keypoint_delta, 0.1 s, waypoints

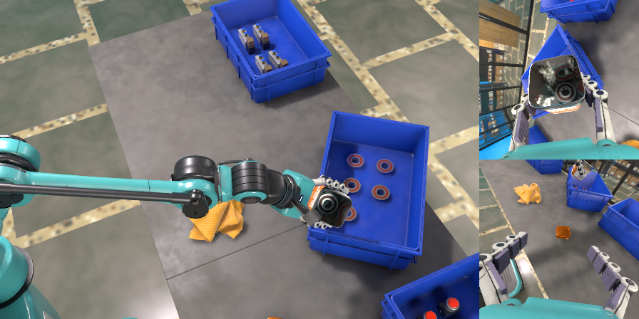R -56 959 141, 27 53 81, 94 2 -33, 116. L 158 931 524, 69 70 18, -43 60 -68, 68. Camera 2035, -4 82 57, 100 5 0

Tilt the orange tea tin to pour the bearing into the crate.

R500500500499499501499499501 L498498501504495503496505493
